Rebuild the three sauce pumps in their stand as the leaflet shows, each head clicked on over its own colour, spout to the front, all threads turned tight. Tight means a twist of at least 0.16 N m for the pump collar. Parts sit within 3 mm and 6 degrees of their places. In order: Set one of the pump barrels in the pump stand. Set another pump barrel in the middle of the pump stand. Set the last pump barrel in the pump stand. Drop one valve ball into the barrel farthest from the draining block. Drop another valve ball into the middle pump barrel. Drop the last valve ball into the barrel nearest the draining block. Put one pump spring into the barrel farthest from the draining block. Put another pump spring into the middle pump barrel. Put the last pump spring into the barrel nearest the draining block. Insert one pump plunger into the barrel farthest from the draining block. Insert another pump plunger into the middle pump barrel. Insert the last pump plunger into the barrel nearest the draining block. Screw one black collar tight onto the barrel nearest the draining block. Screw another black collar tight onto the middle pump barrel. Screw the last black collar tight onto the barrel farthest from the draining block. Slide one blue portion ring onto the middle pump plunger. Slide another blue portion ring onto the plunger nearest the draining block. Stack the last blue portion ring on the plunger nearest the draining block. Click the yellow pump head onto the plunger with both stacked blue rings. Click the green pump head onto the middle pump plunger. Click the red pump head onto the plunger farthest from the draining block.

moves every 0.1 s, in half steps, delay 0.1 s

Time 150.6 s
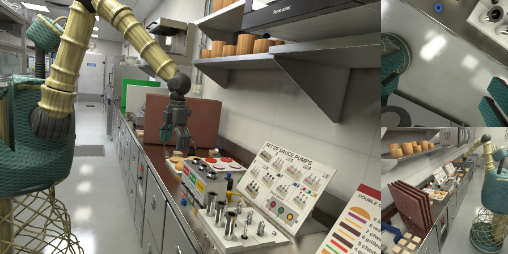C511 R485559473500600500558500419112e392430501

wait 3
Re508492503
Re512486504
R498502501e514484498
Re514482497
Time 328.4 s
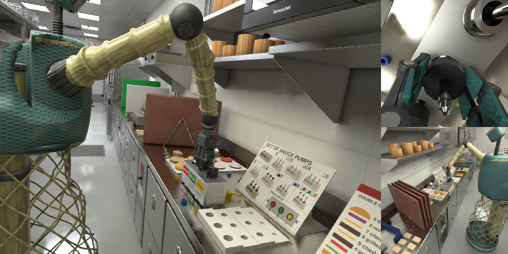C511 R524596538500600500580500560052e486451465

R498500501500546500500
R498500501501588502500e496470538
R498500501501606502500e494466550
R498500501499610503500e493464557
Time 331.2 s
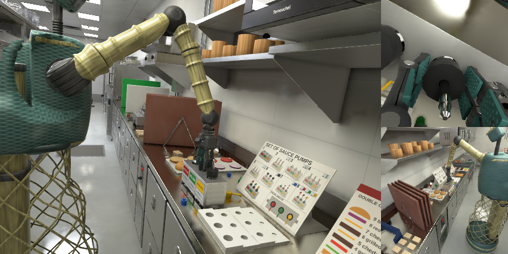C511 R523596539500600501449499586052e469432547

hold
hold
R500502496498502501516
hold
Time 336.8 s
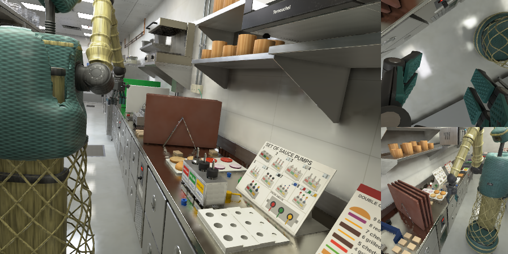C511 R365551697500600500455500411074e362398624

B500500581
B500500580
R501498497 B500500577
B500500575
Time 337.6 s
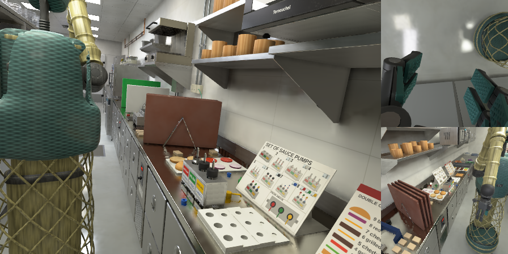C511 R290551696500600500499500400074e319398629

B500499556
R502500499 B500499550
B500499546
B500499540
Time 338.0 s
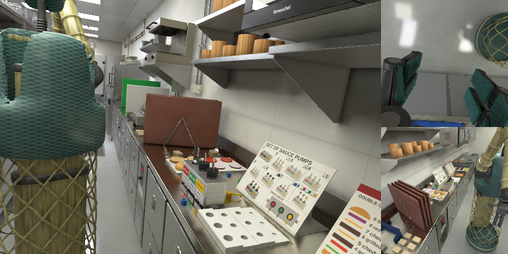C511 R265551688501600500516500401074e303398626

B500499535
R501500502 B500499530
B500499524
B501499518
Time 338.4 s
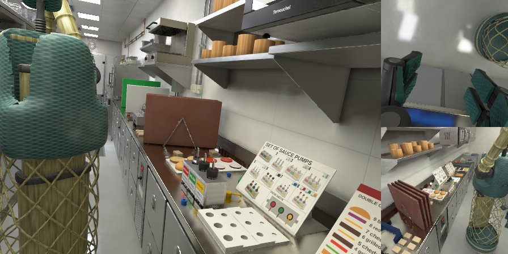C511 R250551681500600500526500403074e294397623

R503500501501502502500 B501499512
R503500501 B500499506
B501499500
B505499494
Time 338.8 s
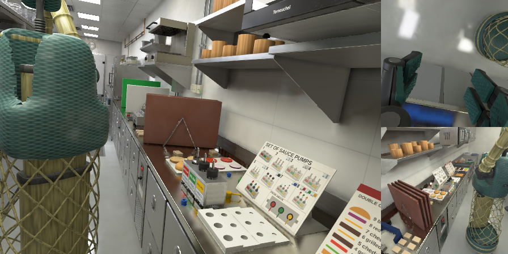C511 R246551679500600500528500404074e291397621

B511499488
B516499483
B521499480
B527499475
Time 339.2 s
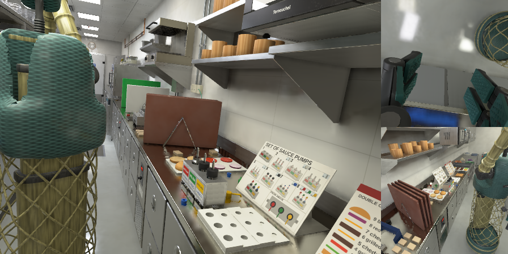C511 R250551686500600501523501403074e292397626

B532499471
R501500502 B537499465
B541499460
B545498454
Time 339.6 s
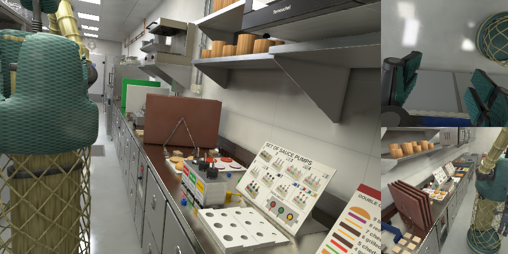C511 R257550704500600501511501401074e291397639

B549498449
B553498446
B557498440
B559497436
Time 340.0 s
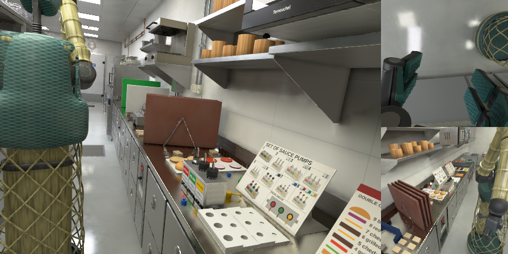C511 R270550730500600501495501400074e293397659

R501502502 B561497433
B563497431
R504498498 B566496426
B567496425
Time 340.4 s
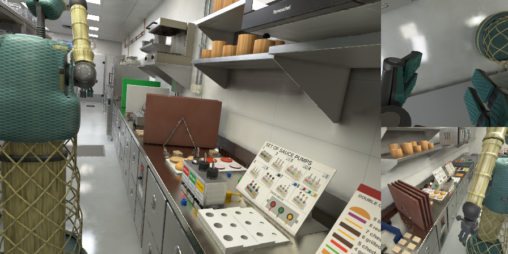C511 R293551758500600501474500403074e301397683

B569495424
B569495422
B569495424
B569495424
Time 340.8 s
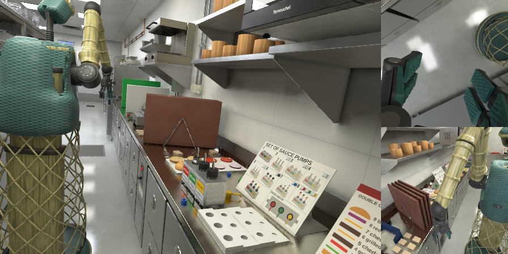C511 R325551782500600500452500412074e315397707

B568495425
B566495427
B564496429
B562496433
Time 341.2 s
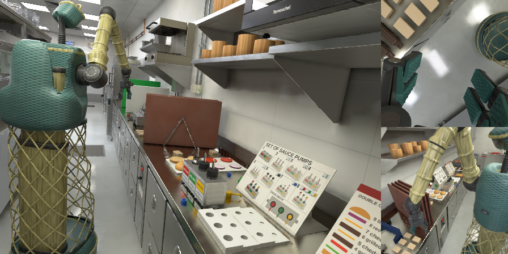C511 R361551798500600500433500426074e334397728

B560496434
B558496436
B554496440
B550497446
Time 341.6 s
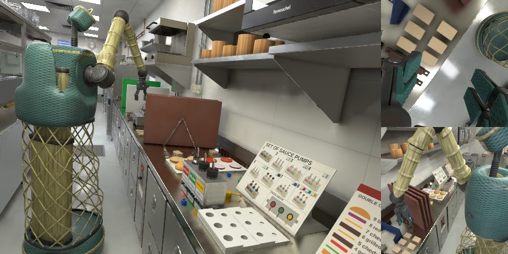C511 R395551805500600500419500441074e355397741

B547497451
R496498500500500500500 B543498454
B538498461
B533498466
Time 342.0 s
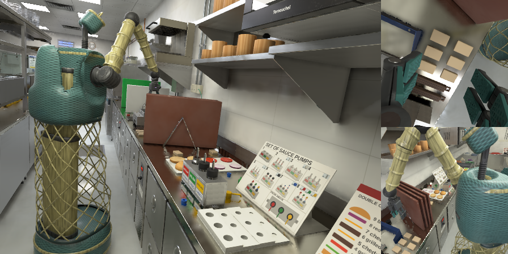C511 R422551805500600500411500454074e373397749

B528499471
B523499478
R496498500 B518499483
B512499489
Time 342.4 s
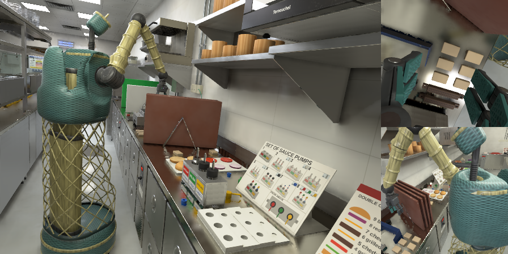C511 R437551804500600500407500462074e385397752

B507499493
R497498499
hold
hold
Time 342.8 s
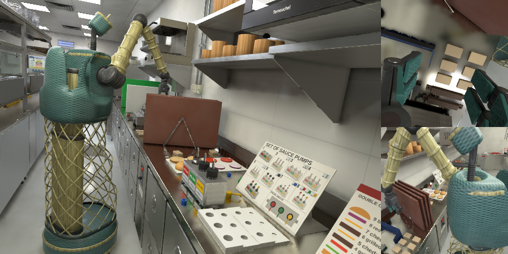C511 R440551804500600500407500463074e387397754

hold
hold
hold
hold
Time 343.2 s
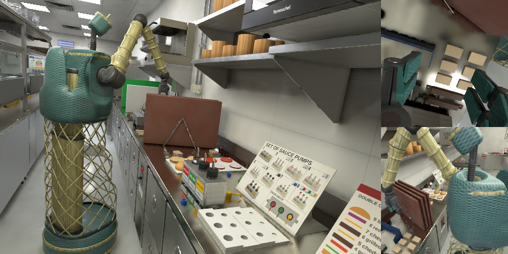C511 R440551804500600500407500464074e387397754

hold
hold
R526520500 B500500500
R554540500
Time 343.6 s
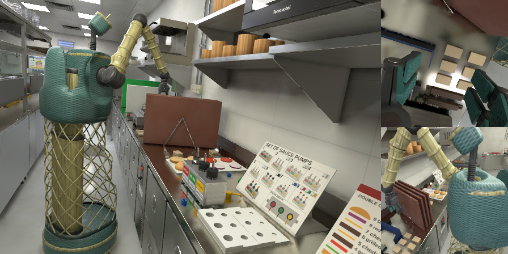C511 R440551804500600500407500464074e387397754

R574556500
R582562499
R582562499500500500500
R581562497
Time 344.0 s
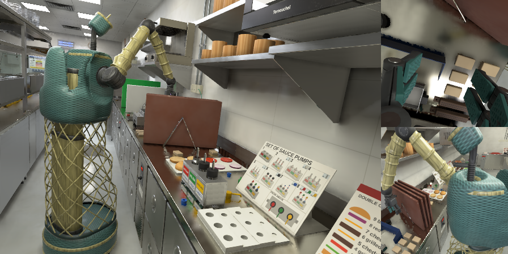C511 R457563804499600500407499464074e402405759

R579562498
R583562497
R583564497e577558510
R581564497e576560506
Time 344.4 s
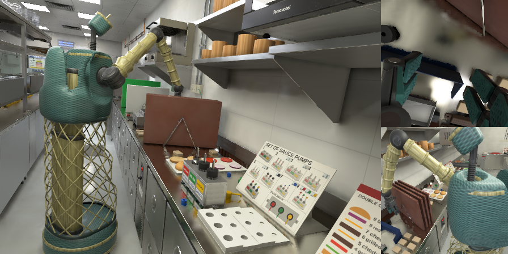C511 R474577803499600500407499463074e420417764

R580564500
R578562507
R576560523
R575558536
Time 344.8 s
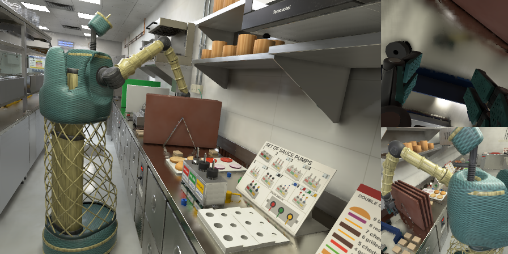C511 R492591804499600500407499464074e435432766

R573558546
R569556552
R564560556
R559562554
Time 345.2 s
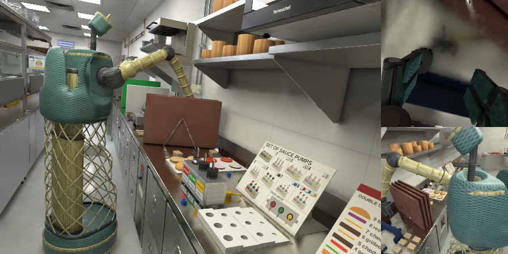C511 R508604814499600499407499464074e445450772

R542560541e528578517
R523552525e521558509
R509530511
hold
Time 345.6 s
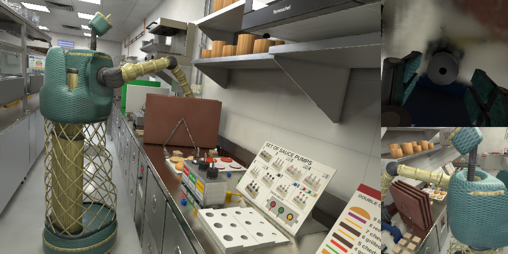C511 R516616821499600499407499463074e451467776

hold
hold
R497520503502506499500
R497540503500512500500
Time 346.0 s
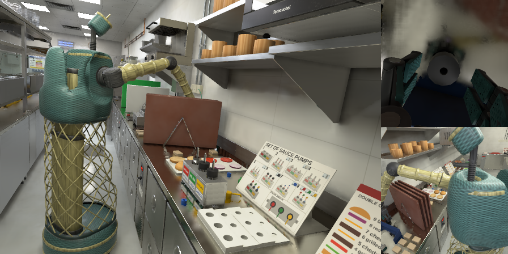C511 R516616821500600500407500464074e451468776

R497546503
R499538503
R497520499
R497504499502502499500
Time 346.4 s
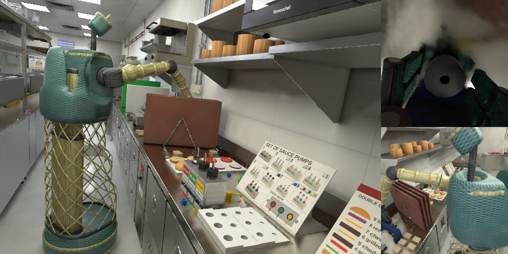C511 R516626822499600500405499468074e452475779

hold
R500500500
R500500500
hold
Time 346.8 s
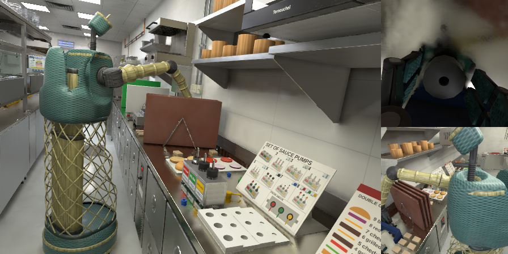C511 R516626822500600500405500469074e452476779

R500500500
R500502500499498498500
R500502500499498498466
hold
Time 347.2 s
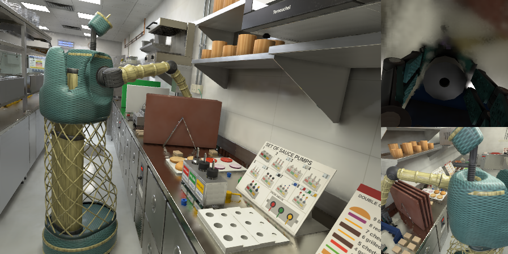C511 R516626822500600500405500468074e452476779

hold
hold
hold
hold
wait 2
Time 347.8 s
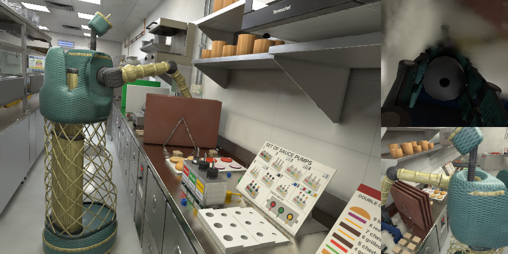C511 R516626822500600500405500468052e452476779

R490468497500492500500
R478436494500484500500
R455420486500470500500
R429428475498458501500
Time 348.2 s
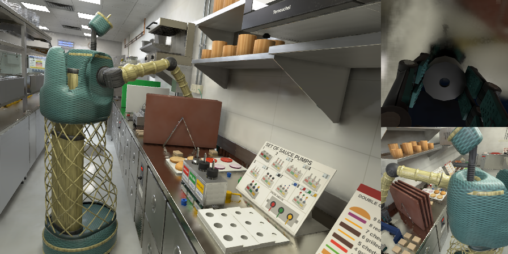C511 R513618821501600501408501460052e451469778

R417436471498448501500
R414444470499442503500e484416461
R412446469499438503500e485420457
R412446469498436501500e481424458
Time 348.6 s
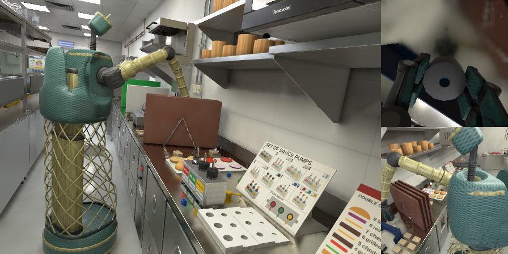C511 R495605814501600501431501428052e446449771

R410444470498434501500e478426457
R411444471498434501500e476430456
R413444471499436503500e474434457
R414446468499438503500e472436457
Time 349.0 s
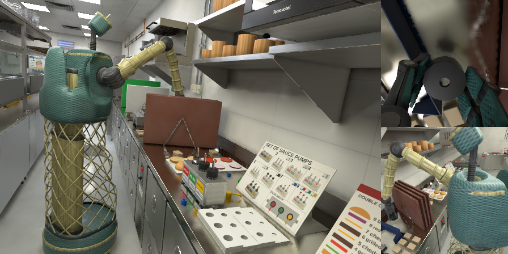C511 R476593808501600500473501404052e441433762

R413446466498444501500e469436456
R413448466498450501500e466440460
R425456470498462501500
R443468478498476501500
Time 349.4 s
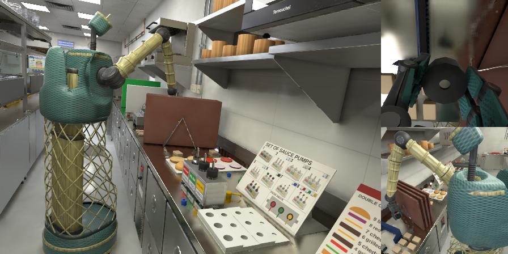C511 R458582800501600500513500401052e433419753

R470484489499488503500
hold
R500500500
R500500500
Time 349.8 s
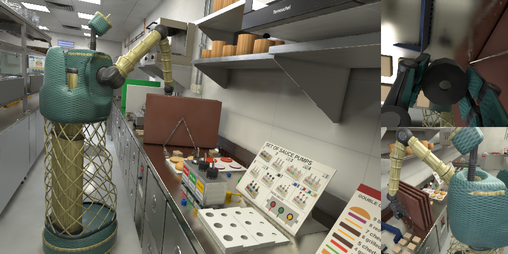C511 R453579798500600500521500402052e430414749

hold
hold
B497500504
B491500511
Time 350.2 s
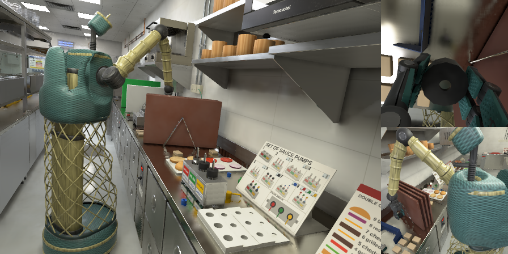C511 R452579798500600500521500402052e430414749

B484500518
B477500525
R494496500 B470499533
B465499540
